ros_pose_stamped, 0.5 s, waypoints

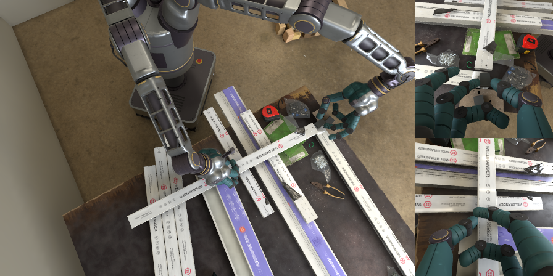R 643 556 77, -18 46 -87, 72 66 20, 52, tips 0 -31 234, 37 -13 213, 0 50 235, -37 -35 156. L 288 952 90, 43 -40 -81, -66 -75 1, 28, tips 0 33 232, 37 -78 235, 0 -23 235, -37 35 156. Camera 809 497 1175, -25 -7 -97, -27 96 0
right_pose: {position: {x: 0.6429, y: 0.5561, z: 0.0767}, orientation: {x: -0.368, y: -0.893, z: -0.186, w: 0.180}}
right_gripper: {position: 0.0521}
right_thumb: {thumb_x: 0.0000, thumb_y: -0.0308, thumb_z: 0.2340}
right_index: {index_x: 0.0368, index_y: -0.0134, index_z: 0.2129}
right_middle: {middle_x: 0.0000, middle_y: 0.0496, middle_z: 0.2347}
right_ring: {ring_x: -0.0368, ring_y: -0.0347, ring_z: 0.1561}
left_pose: {position: {x: 0.2880, y: 0.9520, z: 0.0904}, orientation: {x: 0.891, y: -0.334, z: 0.285, w: 0.116}}
left_gripper: {position: 0.0278}
left_thumb: {thumb_x: 0.0000, thumb_y: 0.0334, thumb_z: 0.2318}
left_index: {index_x: 0.0368, index_y: -0.0779, index_z: 0.2349}
left_middle: {middle_x: 0.0000, middle_y: -0.0227, middle_z: 0.2349}
left_ring: {ring_x: -0.0368, ring_y: 0.0346, ring_z: 0.1558}

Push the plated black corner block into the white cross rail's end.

right_pose: {position: {x: 0.6458, y: 0.5526, z: 0.0654}, orientation: {x: -0.363, y: -0.896, z: -0.188, w: 0.174}}
right_gripper: {position: 0.0374}
right_thumb: {thumb_x: 0.0000, thumb_y: -0.0273, thumb_z: 0.2336}
right_index: {index_x: 0.0369, index_y: -0.0128, index_z: 0.2130}
right_middle: {middle_x: 0.0000, middle_y: 0.0358, middle_z: 0.2325}
right_ring: {ring_x: -0.0369, ring_y: -0.0346, ring_z: 0.1560}
left_pose: {position: {x: 0.2905, y: 0.9508, z: 0.0893}, orientation: {x: 0.892, y: -0.333, z: 0.286, w: 0.111}}
left_gripper: {position: 0.0127}
left_thumb: {thumb_x: 0.0000, thumb_y: 0.0293, thumb_z: 0.2309}
left_index: {index_x: 0.0369, index_y: -0.0785, index_z: 0.2348}
left_middle: {middle_x: 0.0000, middle_y: -0.0162, middle_z: 0.2326}
left_ring: {ring_x: -0.0369, ring_y: 0.0347, ring_z: 0.1556}
